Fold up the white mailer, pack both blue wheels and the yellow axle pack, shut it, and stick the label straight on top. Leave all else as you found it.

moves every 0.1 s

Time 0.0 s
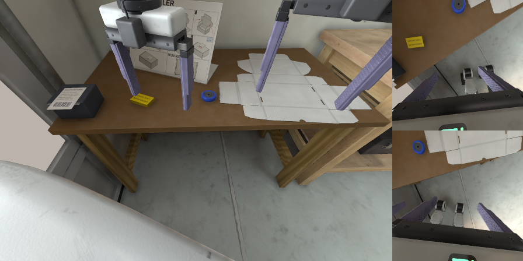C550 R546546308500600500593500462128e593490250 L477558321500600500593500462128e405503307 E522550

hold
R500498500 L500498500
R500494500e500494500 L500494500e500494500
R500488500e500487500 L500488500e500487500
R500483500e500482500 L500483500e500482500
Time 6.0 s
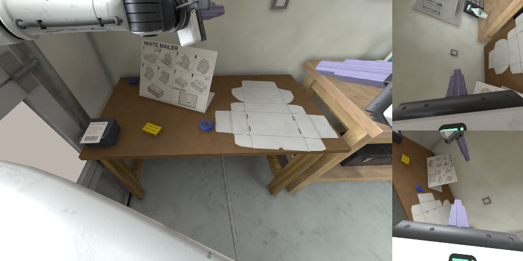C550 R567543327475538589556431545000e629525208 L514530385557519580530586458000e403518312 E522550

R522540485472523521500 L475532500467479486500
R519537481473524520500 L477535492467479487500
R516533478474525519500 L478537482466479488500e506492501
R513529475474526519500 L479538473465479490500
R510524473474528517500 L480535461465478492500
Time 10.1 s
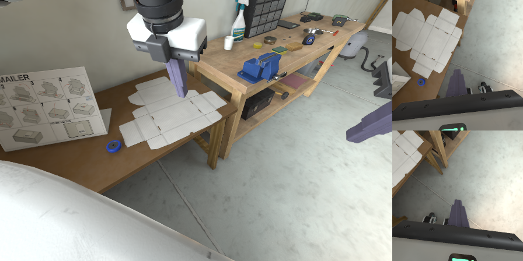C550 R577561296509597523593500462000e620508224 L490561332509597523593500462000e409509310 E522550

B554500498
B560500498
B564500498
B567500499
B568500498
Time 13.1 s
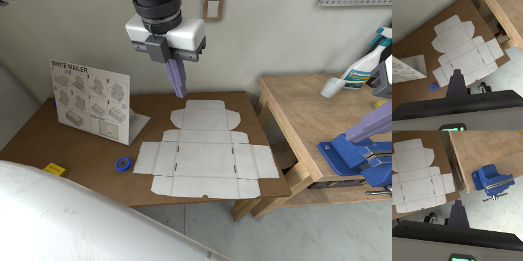C550 R577562296509597522593500462000e621508226 L489562332509597523593500463000e409509312 E522550

B500500568
B500500562
B500500554
L501499500 B500500546
R501500500 B500500537
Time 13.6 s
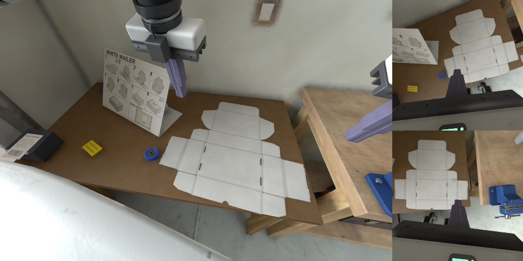C550 R577561296509597523593500462000e621508225 L489562332509597523593500463000e410509313 E522550

L501500500 B500500528
R501500499 B500500517
R501500499 L501500499500501500500 B500500507
hold
L501500500
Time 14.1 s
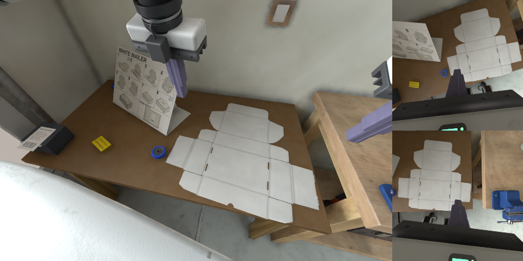C550 R578561296509597523593500462000e621508226 L489561332509597523592500462000e409509312 E522550

hold
hold
hold
E492501
E469505
E439509
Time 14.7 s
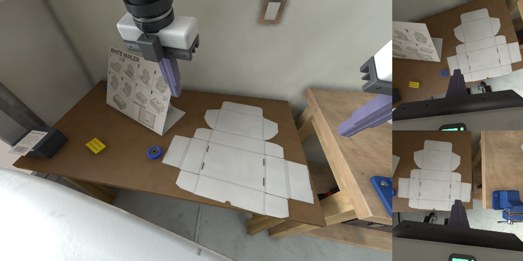C551 R573561302508597523595500469000e621508235 L483561331508597523595500468000e404509306 E518550

E418512
E418512
E440508
hold
hold
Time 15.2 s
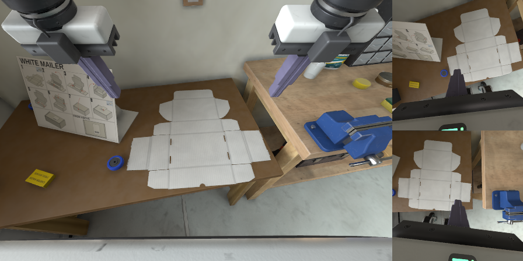C554 R544560323500597525600500502000e612507275 L450560321500597525600500502000e383508271 E499553

hold
hold
hold
hold
R501508505499500500500 L499508504
R502518512498499500500 L498518510499499501500
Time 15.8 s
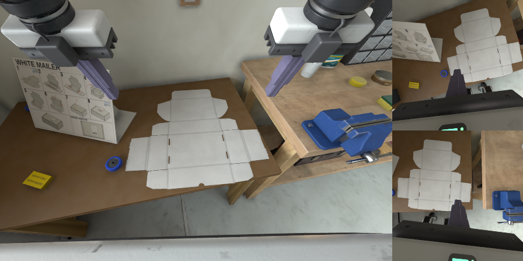C553 R544561324499597524600500503000e612508277 L449561321499597525600500502000e383509271 E499553

R504530520497499500500 L497530517498499501500
R505539525496499500500 L497539521498499501500
R505544528495499500500 L496544523498498502500
R506544529495499499500e490517514 L495545524498498502500e508515514
R506544529496498499500e489516514 L495545525498498501500e509515513
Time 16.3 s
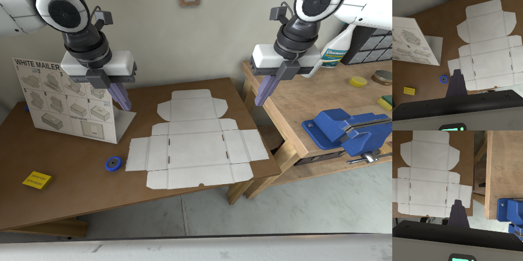C554 R547584339500599515600499505000e608517283 L446585333496598519600503506000e386517277 E499553

R505544529496498500500e487518515 L496544524498498501500e511517514
R506545529496499500500e485520516 L496545524499499502500e513519515
R506545529496499500500e482521516 L496545525499499502500e514519515
R506544529496499500500 L495545524498498502500
R506544529496499500500 L496544524498498501500
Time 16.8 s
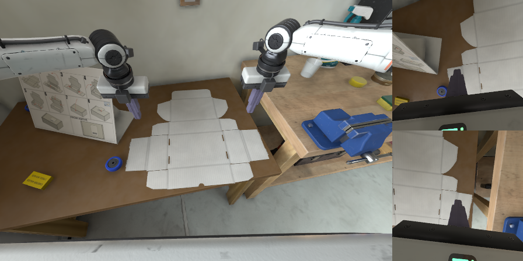C554 R550609354500600505600500507000e599528292 L444610346492599515599507509000e394527286 E499553

R505545528496498500500 L496545523499498501500
R504546526497498500500 L497546520499499501500
R503548519498499499500 L498547513500499501500e518523510
R502548511 L499546507e512521505
R500539506 L499537503501500500500e510518504
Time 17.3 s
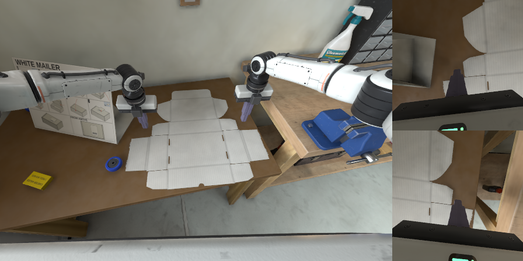C554 R552632364500600499600500510000e583544299 L442633354490599513599509511000e404540291 E499553

R500528502 L500526501
R500519501 L500516500
R499514500500500500500 L500513499
R499507501 L500507500
hold
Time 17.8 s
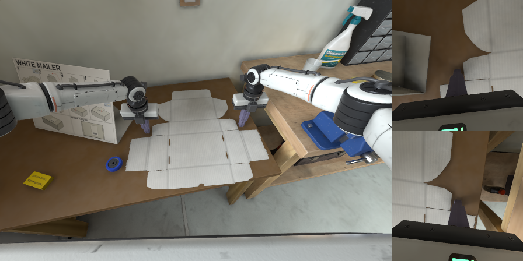C554 R552643364500600500600500510000e578551299 L442642354490599513599509511000e406546292 E499553

hold
R500502500 L501502500
R500503500 L501504500
R500504500
hold
hold
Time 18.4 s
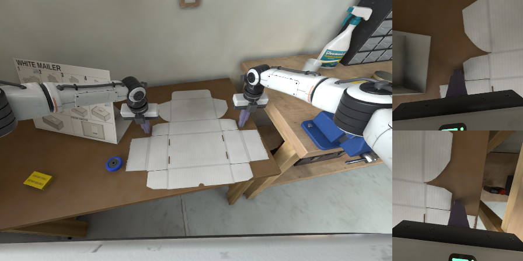C553 R552643365500600500600500510000e579551299 L442642355490599513599509511000e406546292 E499553

R495503500500500499500 L502504501498500499500
R491503500500500498500 L504504501496500498500
R487503500 L506504501493500497500
R486503499500500499500 L509505502492500495500
R490503499500500499500 L510504502494500495500
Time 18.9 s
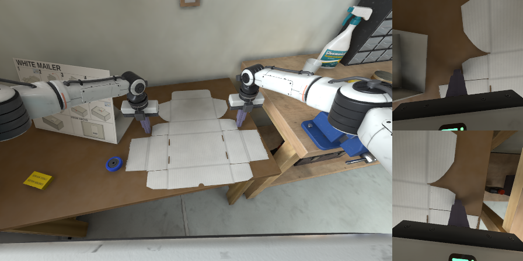C553 R549643365503600500600497509000e576551300 L443643355493600504599506510000e410548294 E499553

L509504501496501496500
R496502500
R496500500
R495494499500500500500 L505503500500500499500
R493487499500500499500
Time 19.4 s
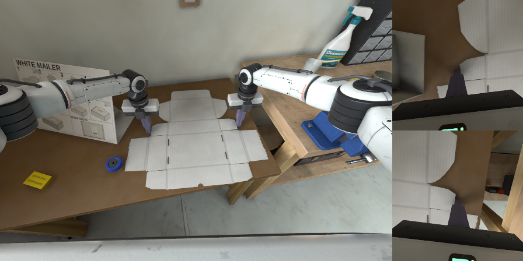C554 R548641364506600501599494509000e575550300 L444643355495600500599505509000e412549294 E499553

R490480500500500499500e500485503
R486476499500500499500e498483504
R480475498500500499500e494483504
R473477498e491487503
R465483497499499503500e487493503
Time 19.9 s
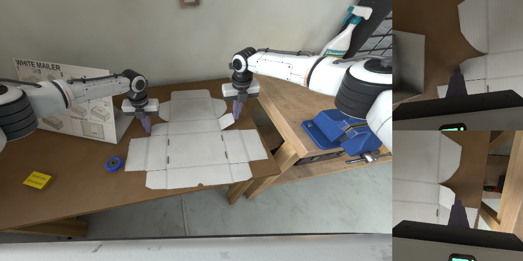C553 R543629364510600501599490509000e574541302 L444642355495600500599505510000e412549294 E499553

R460489496499499506500
R457499495499499509500
R465502497499500511500
R468509498499500513500
R471516498499500514500
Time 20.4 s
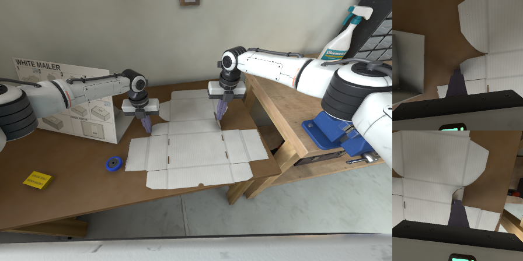C553 R522629362491600499599509510000e569543302 L444642355496600500599504509000e412549294 E499553

R475522498498500514500
R480525498498500514500
R486525499499500513500
R491522500500500511500 L505503500
R496514501500500507500 L507503500
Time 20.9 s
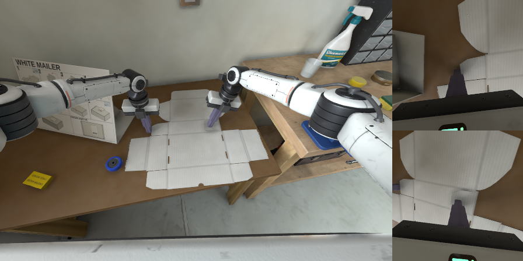C553 R513640361468595497594532509000e569555300 L444642355495600500599505509000e412549294 E499553

L510503501
hold
L510501501
L510495501500500499500
L511487500
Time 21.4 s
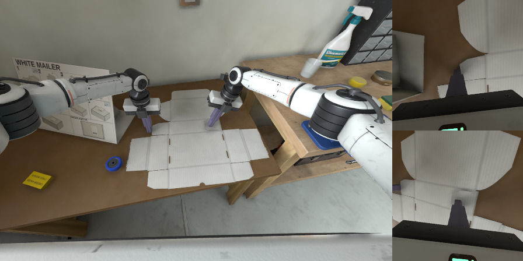C554 R514640362468595497594532509000e570555300 L445641355494600500599506510000e413548295 E499553

L513479501500501500500
L516476502500501500500
L523475502500500500500e512485507
L529477502500500500500
L536482502500501497500
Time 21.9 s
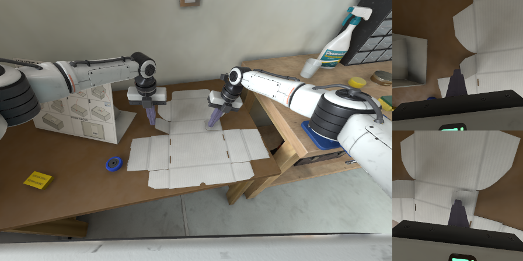C553 R514640362468595498594532509000e569556300 L452628356490599500599510510000e417542297 E499553

L541490502500501494500
L542500502500501490500
R499506498499500500500 L535502504501500488500
L532508504501500487500
L530515504501500486500
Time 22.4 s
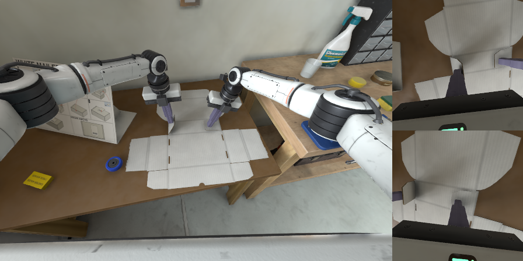C553 R513640362467595497594533509000e569556300 L472629357509600501599491510000e423544298 E499553

L525522503501500486500e498516497
Re499499501 L520525502501500486500
L514525502501500487500
L509522502502500488500
L504514501501500493500
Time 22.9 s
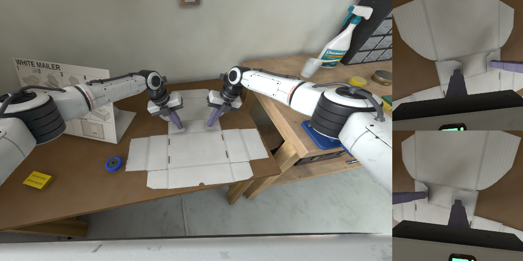C553 R513640362467594498594533509000e569554300 L481639359532595504594468509000e421554296 E499553

hold
hold
R499504498 L501505500
R499496498 L501497500
R498485498 L502486500
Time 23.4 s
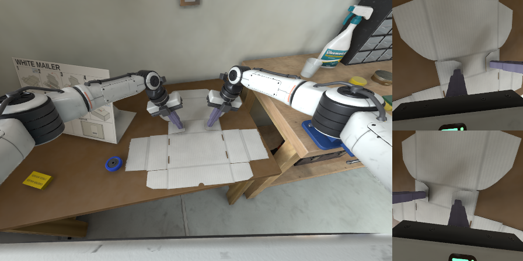C554 R513638361468595497594533509000e570554300 L481638358532595503594467509000e420554295 E499553

R498468499 L502468500
R500457498 L501456499
R502460494500500499500 L499460494500500501500
R505471488500500498500 L498472487500500502500e485480499
R510486475500500496500e526482496 L494486474499500504500
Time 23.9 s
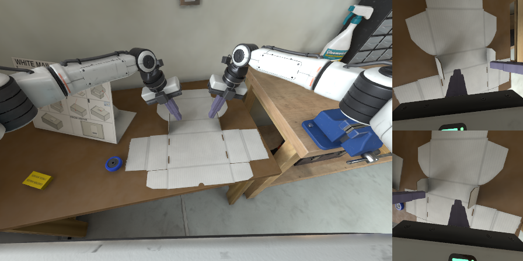C554 R514620357470595498595530509000e578544300 L481620354530595504595470509000e413544295 E499553

R516497464500500493500e532486491 L490497461499500506500
R522503464500500493500e530492490 L485504460499501507500
R528507472500499493500e528494488 L478506467499501507500
R538511483500499493500e524497489 L466510477498500507500
R547513492500500493500e522500489 L455513484498500508500
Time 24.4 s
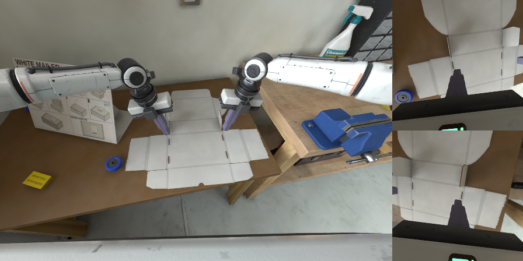C554 R527623343482598499598518510000e594539295 L470622338519598502598481509000e400540290 E499553

R551514497500500493500e521500488 L450514488499500508500
R552515497500500493500e521499487 L449515488499500507500
R552514496500500492500 L449515487499500507500
R552513497500500492500 L449514488499500507500
R551513497500500493500 L450513488499500507500
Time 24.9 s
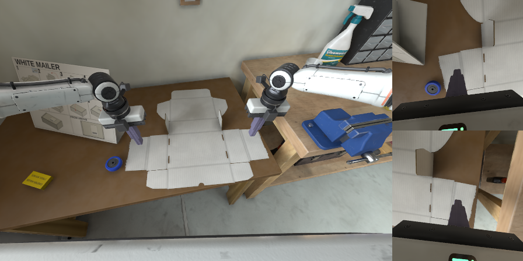C554 R556630341495600500599505509000e606539287 L443630331506600501599494509000e387540280 E499553

R549515497500500493500 L453514488499500507500
R538514498501500494500e510500491 L464514491499500506500e489500489
R526514499 L475514494499500504500e495499495
R515515500500500498500 L486515497e498504497
R507515500 L493515499500500501500e500507499
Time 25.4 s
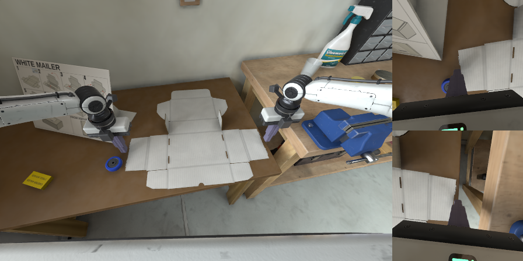C554 R574639340503600500599497509000e611541283 L425639326497600500600503510000e381541274 E499553

R501509500 L498510500
hold
hold
hold
R500506502 L499506501
R500511503 L500510501
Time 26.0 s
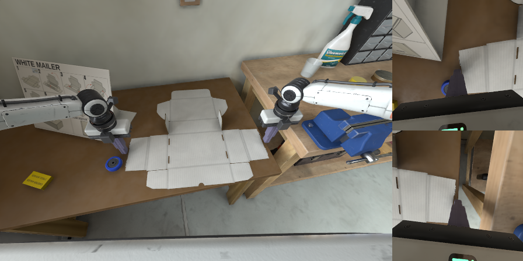C554 R574641341504600500599496509000e610543284 L424641326497600500600503509000e382542275 E499553

R496508501 L504508501
R493502500 L508503501
R493502500 L509502501
R494500500500499500500 L508501501
R495493500500499498500 L505494501500499502500
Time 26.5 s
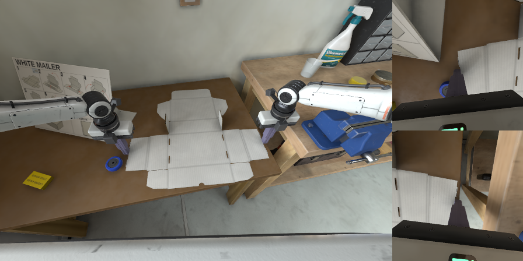C554 R573642341505600500599495510000e609544285 L426642327496600500599504509000e383543276 E499553

R494485500501500495500 L506486501499500505500
R489477500501500490500 L510477501499500510500
R484472499501499485500 L516472501499500515500
R478472499502499483500e471483521 L522471502499501516500e535484529
R474475498502500484500e466485522 L526474503498501516500
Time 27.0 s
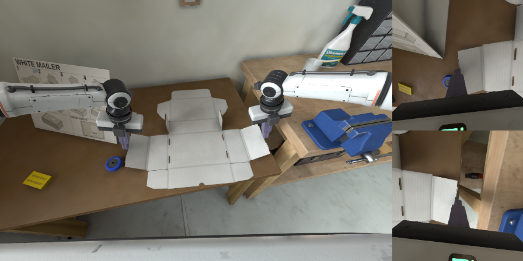C554 R570630341529596503595471509000e601537292 L429630327472596497595529510000e394537286 E499553

R470480497501500485500e460489522 L530480503499500515500
R469486497501499487500 L531486503499500513500
R472493497501499490500 L528492503499501510500
R478498498500499494500 L523497502499501506500
R487501499500499498500 L514501501500501502500
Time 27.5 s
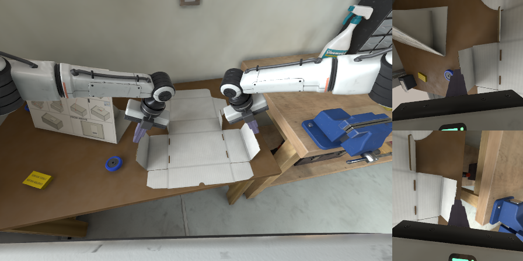C553 R557622340552586505585448508000e581534301 L442621328449586495585552509000e417536297 E499553

R496503500500500501500 L504503500
R509506501500500507500 L491506499501500493500
R519509502499500513500 L480510498501500487500
R525514503498499517500 L474514498501500483500
R527518503498499518500 L473518498501500481500
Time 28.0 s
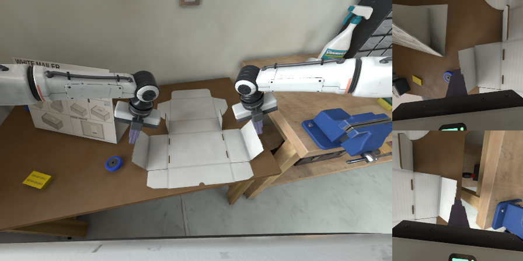C553 R561623340542591504590458508000e593534296 L437623328458591496590542509000e403535292 E499553

R528518503498500519500 L472518497502500481500e447503466
R528515501498500518500e538506473 L472515496502500482500e453501465
R523510496499500513500e529502477 L479510492501500487500
R513507489500500507500 L490507486500500493500e480504480
R507507479500500504500 L497507478500500496500e483504482
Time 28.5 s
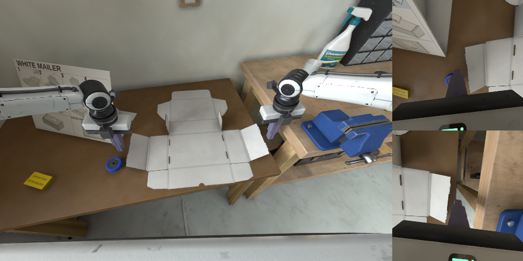C553 R575632339513599502599487510000e611538284 L424632324488599499599512510000e382538276 E499553

R506506470499500504500 L499506470500500496500
R505503461499500504500e524496474 L503503461501500496500
R503504454500501504500e524495471 L506504454500500496500
R501504455500500503500 L507505455500500497500
R498505460499500503500 L509505461500500497500
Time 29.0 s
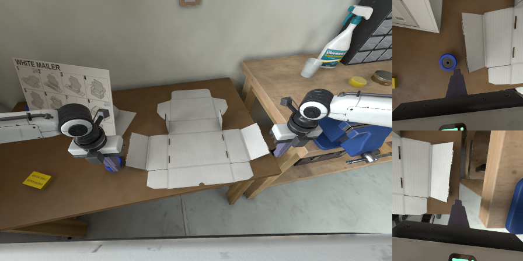C554 R577634320506600502599494510000e624537269 L426634305494600500599506509000e373538263 E499553

R488507473 L517506476
R476508485499500501500 L526508491
R465510494 L536510501
R459511498 L540510505
R465508500 L534509505e524508528
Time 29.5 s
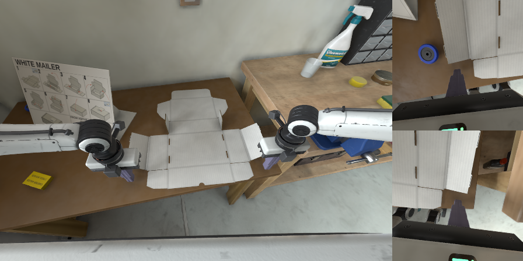C554 R563639309504600501599496510000e620541274 L442639297496600500599504509000e379543272 E499553

R477506499 L523506504e518504519
R489503499 L512503502
hold
hold
R500500500
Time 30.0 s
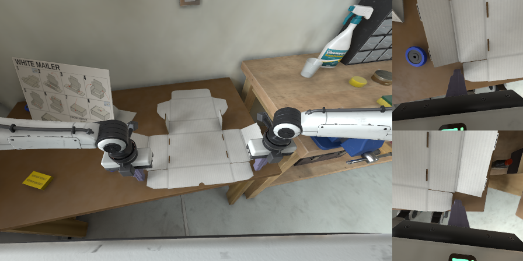C554 R557640309504600500599496510000e616542278 L448640298496600500599504509000e384544277 E499553

R500501500 L500501500
R499506500 L501506499
R498510500e496502504 L503510499
R496508499 L506507500
R494503500 L509503501500499499500
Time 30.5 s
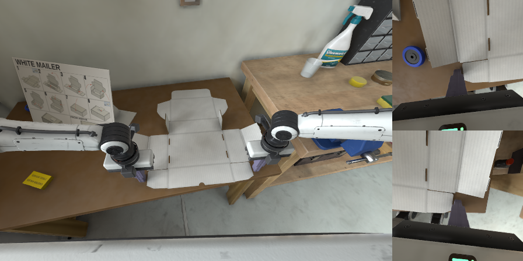C554 R556642309504600500599496510000e615543279 L449642298496600500599504509000e385546278 E499553

R490503499
R488503499
R490502499 L504503501
R493500500
R494494500500500501500
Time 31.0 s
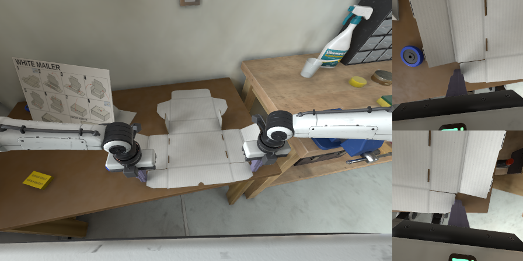C553 R554642309505600500599495510000e613543281 L450642298496600499599504510000e386546279 E499553

R493487500500500500500
R489480499500499500500
R485476498500499500500
R479475498500499500500
R472477498500500500500e486489514
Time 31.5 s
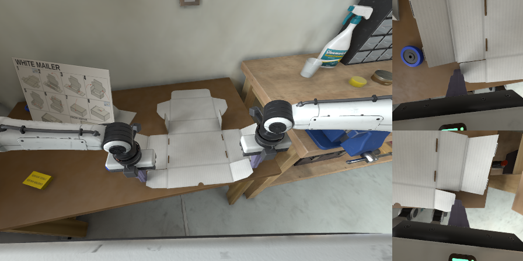C553 R552633309509600501599491510000e610539284 L450642298495600500599505510000e386546279 E499553

R465482497500500503500e483491515
R460489496499499507500
R459499496499499510500
R465501498499500511500
R468508497499500513500
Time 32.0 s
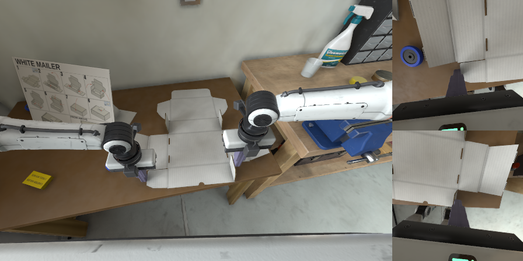C554 R534626307501600500599499510000e603538290 L450642298496600499599504510000e387546279 E499553

R471516498499500514500
R475522498499500515500
R480525498499500515500
R486524499499500513500
R492521500499500511500 L504503501
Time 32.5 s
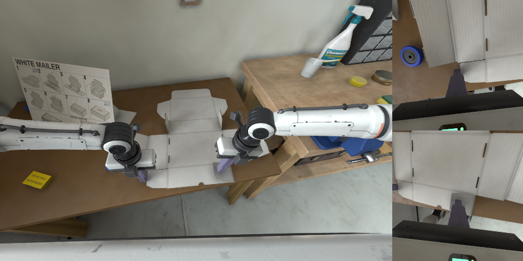C554 R520636305476597498596524510000e606549286 L450642298496600499599504510000e386546279 E499553

R496513500499500507500e505506494 L506503501
L509503502
hold
L509501502
L510495502500501498500
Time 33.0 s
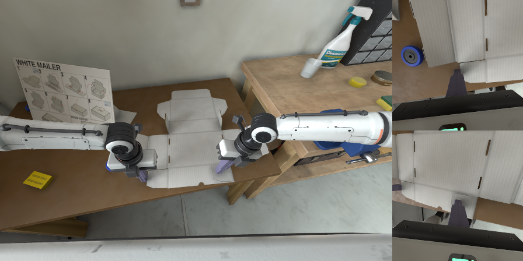C553 R519640306468595497594532510000e608550285 L450643299494600499599506511000e388546280 E499553

L510487502500501499500
L512479501500500500500
R497505498 L516475502500500500500
L522475502500501500500
L528477503e519490515
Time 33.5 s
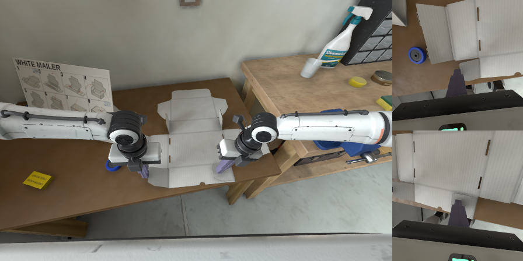C553 R520640306469595497594532509000e608550285 L454633299491600499599509510000e392542284 E499553

L535482504501500497500e519492515
L540489504501500493500e518498512
L541499504501501490500
L535502504501501489500
L532508504502500486500
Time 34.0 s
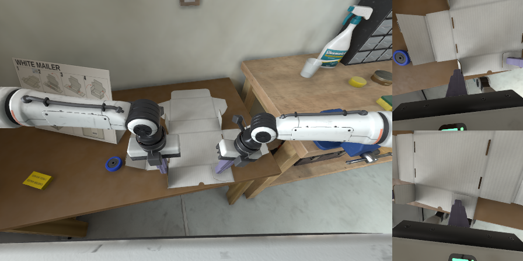C554 R519640306468595497594532509000e607550285 L473627300501600500600499510000e400542290 E499553

L530515504502500485500
L525521503501500486500
L521525502501500486500
L514525501501500487500
L508522501501500489500e488513489
